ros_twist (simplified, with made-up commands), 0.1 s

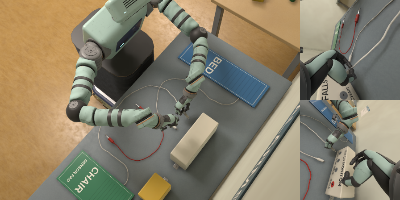R 614 -256 987, 18 -8 -98, 43 90 0, 13, tips 14 21 91, 14 58 92, 5 36 63. L 592 -119 838, 37 -11 -92, 29 96 0, 0, tips 14 -30 90, 16 -44 92, 5 -37 55. Base. Camera 882 -588 2280, -30 27 -92, 77 64 -6

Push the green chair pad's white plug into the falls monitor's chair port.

right_twist: {linear: {x: 0.000, y: 0.000, z: 0.000}, angular: {x: 0.00, y: 0.00, z: 0.00}}
right_gripper: {position: 0.014}
right_thumb: {thumb_x: 0.000, thumb_y: 0.000, thumb_z: 0.000}
right_index: {index_x: 0.000, index_y: 0.000, index_z: 0.000}
right_middle: {middle_x: 0.000, middle_y: 0.000, middle_z: 0.000}
left_twist: {linear: {x: 0.013, y: 0.004, z: -0.006}, angular: {x: 0.04, y: -0.03, z: 0.60}}
left_gripper: {position: 0.000}
left_thumb: {thumb_x: 0.000, thumb_y: 0.000, thumb_z: 0.000}
left_index: {index_x: 0.000, index_y: 0.000, index_z: 0.000}
left_middle: {middle_x: 0.000, middle_y: -0.010, middle_z: -0.014}
cmd_vel: {linear: {x: 0.000, y: 0.000}, angular: {z: 0.00}}
